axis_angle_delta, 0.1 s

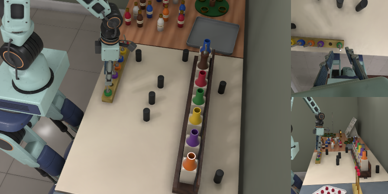R 275 116 918, -12 -4 -99, 34 -94 -1, 48. Base. Camera 606 -750 1903, -13 62 -77, 98 20 0

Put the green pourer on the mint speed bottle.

position: -0.5 -0.1 -1.0; rotation: -0.25 0.97 0.05 0.2
base: 0.0 0.0 0.0
